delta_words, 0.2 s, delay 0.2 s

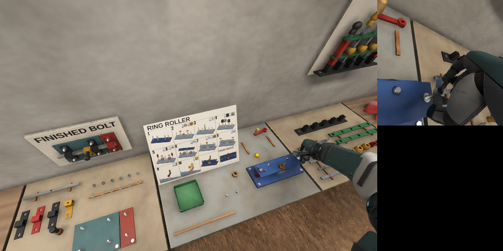R 530 682 403, 12 99 1, 41 -5 91, 5, tips 18 33 106, 19 60 108, 7 45 62. Base. Head 66 49. Camera 773, 0 76 66, 100 0 0

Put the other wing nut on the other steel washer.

R down 13 near 1 tipaway 0 close 5t500503498i501495497m500500500 B500500500 E499500
